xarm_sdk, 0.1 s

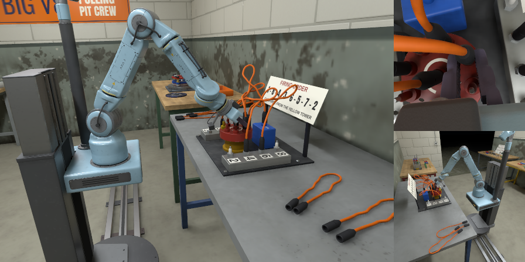R 591 -159 982, 74 -1 -67, 0 -100 0, 17. Base. Camera 196 -1083 1297, 21 92 -33, 97 -23 -3
arm.set_servo_cartesian([590.8, -158.7, 982.2, 179.6, -47.9, 0.0])
arm.set_gripper_position(202)
base.move(0.0, 0.0, 0.0)

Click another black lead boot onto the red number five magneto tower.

arm.set_servo_cartesian([590.8, -158.7, 982.2, 179.6, -47.8, 0.0])
arm.set_gripper_position(323)
base.move(0.0, -0.1, 0.0)
